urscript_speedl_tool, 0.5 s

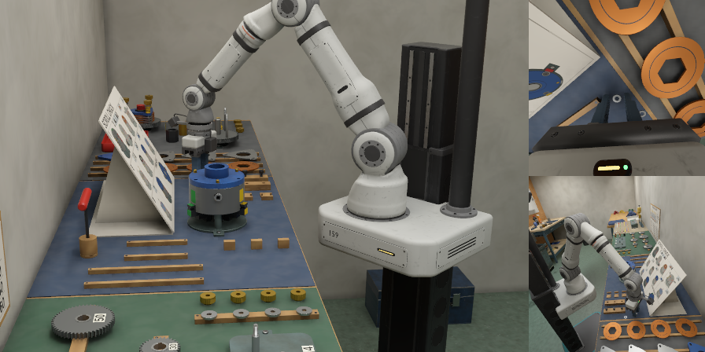R -172 596 1937, 0 100 -1, 44 1 90, 26. Base. Camera 611, 0 29 96, 100 -1 0

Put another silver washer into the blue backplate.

speedl(in_tool([0.000, 0.000, 0.002, 0.00, 0.00, 0.00]), a=5)
rq_move(195)
set_base([0.000, 0.000, 0.000])
